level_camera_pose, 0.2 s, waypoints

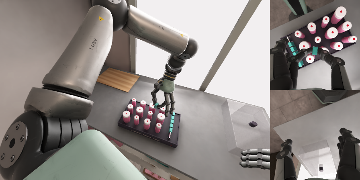R 450 441 58, 0 100 0, -76 0 65, 126, tips 0 -75 145, 23 74 147, 0 74 147, -23 74 147. L 116 440 354, -28 91 -31, -62 7 78, 8, tips 0 14 145, 23 -77 145, 0 -12 146, -23 -78 144. Base. Head 40 44. Camera 590, 0 69 72, 100 0 0
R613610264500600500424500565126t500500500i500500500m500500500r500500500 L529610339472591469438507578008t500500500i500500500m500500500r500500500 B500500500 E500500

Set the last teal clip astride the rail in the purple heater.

R612610264500600500424500565126 L534608330471589464428504569000t500486494m500522490r500499500
